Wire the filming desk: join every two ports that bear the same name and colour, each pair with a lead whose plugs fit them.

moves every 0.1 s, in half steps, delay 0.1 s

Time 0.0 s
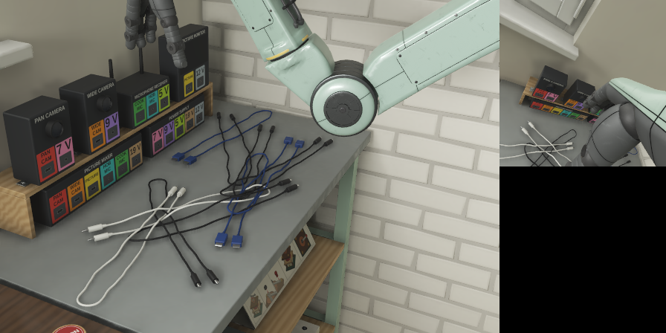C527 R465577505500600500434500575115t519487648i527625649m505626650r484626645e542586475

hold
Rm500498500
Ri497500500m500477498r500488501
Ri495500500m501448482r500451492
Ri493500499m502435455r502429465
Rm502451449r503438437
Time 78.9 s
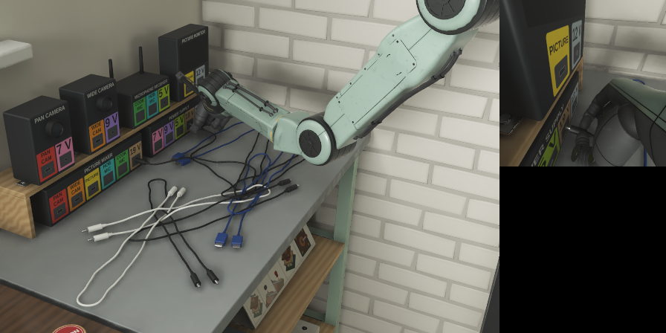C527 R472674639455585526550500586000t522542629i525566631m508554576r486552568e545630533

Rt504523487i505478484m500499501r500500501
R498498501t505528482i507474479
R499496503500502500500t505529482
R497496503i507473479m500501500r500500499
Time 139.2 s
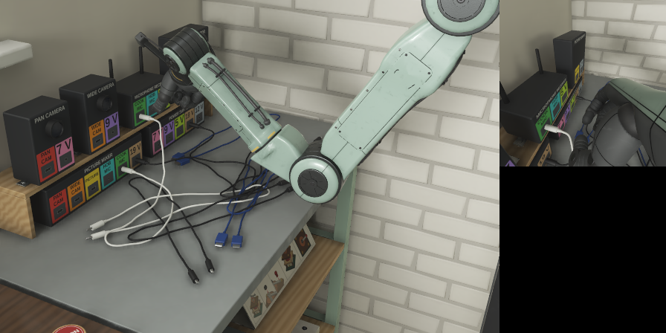C527 R458633576452585522542500591010t522535629i524577631m508553589r486548580e540636508

R473520431500440500500
R468528430500440500500
R466534429498440501500
R464538430498440501500
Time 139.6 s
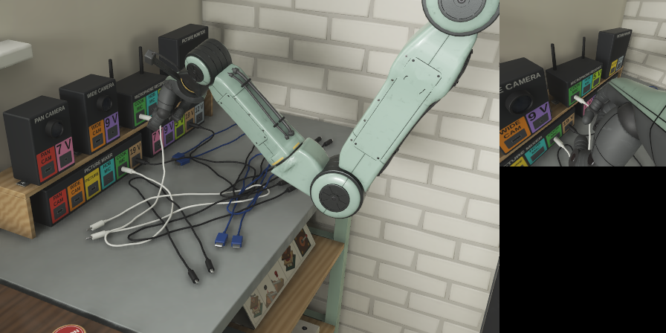C527 R452638560448585500499500600011t522535629i524577631m508553589r486548580e549642504

R463542432499442503500
R461546433499444503500
R461552433498444501500
R460558435498444501500
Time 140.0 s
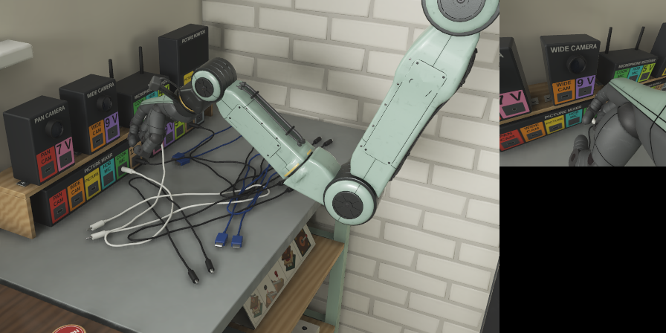C527 R444647543453585477457500590011t522535629i524577631m508553589r486548580e555644502

R460560437499446503500
R465562446499456503500
R473558458498470501500
R482548472498484501500
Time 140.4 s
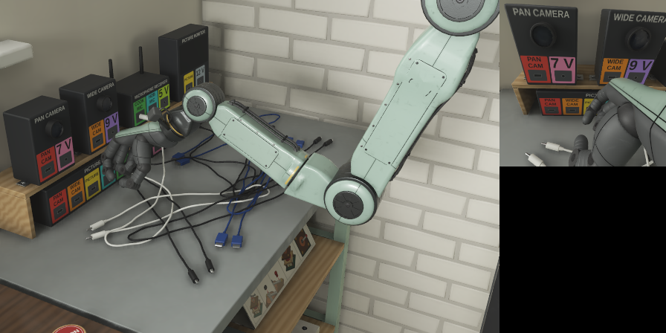C527 R436660530464585462428500569011t522535629i524577631m508553589r486548580e556644502

R489536485
R496520493
hold
hold
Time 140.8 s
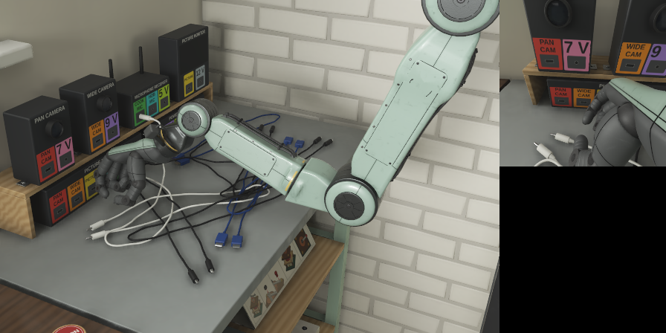C527 R434666526465585460424500566011t522535629i524577631m508553589r486548580e556644501

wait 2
R492506496496500495500
R485514488492500490500
R478522480489500487500
R475530477489500485500
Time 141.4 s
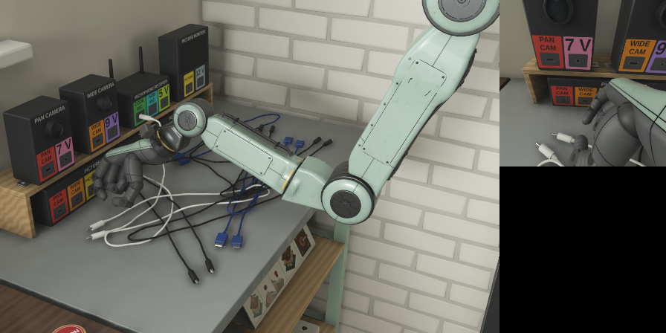C527 R433668525468585457425505566011t522535629i524577631m508553589r486548580e553643502

R478532480
R485534486497500499500
R494526494
R497516499
